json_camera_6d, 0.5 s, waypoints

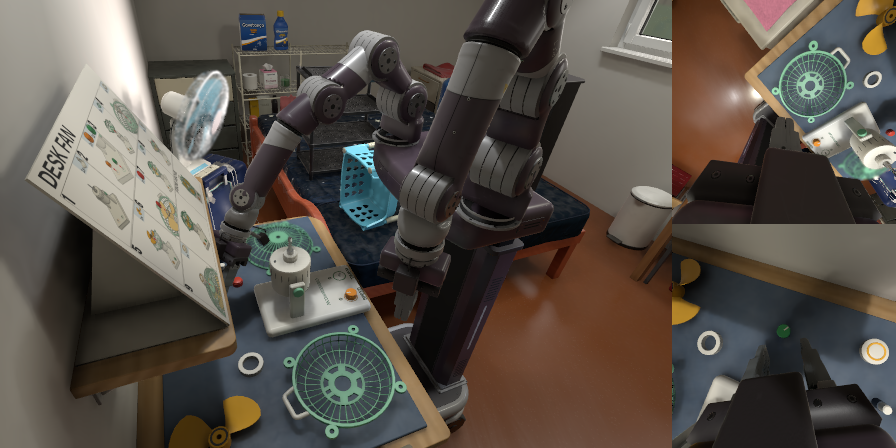R -285 144 881, -38 91 14, -78 -40 48, 46. L 112 141 621, -5 81 58, -89 -30 34, 0. Base. Camera 754, 6 -81 -58
{"right": {"position": [-0.285, 0.144, 0.881], "rotation": [-0.490, -0.074, -0.868, -0.784, -0.397, 0.477], "gripper": 0.046}, "left": {"position": [0.112, 0.141, 0.621], "rotation": [-0.453, 0.504, -0.735, -0.890, -0.301, 0.342], "gripper": 0.000}, "base": [0.000, 0.000, 0.000]}

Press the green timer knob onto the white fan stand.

{"right": {"position": [-0.308, 0.191, 0.884], "rotation": [-0.470, -0.117, -0.875, -0.784, -0.400, 0.475], "gripper": 0.046}, "left": {"position": [0.112, 0.141, 0.621], "rotation": [-0.453, 0.505, -0.735, -0.890, -0.301, 0.343], "gripper": 0.005}, "base": [0.000, 0.000, 0.000]}
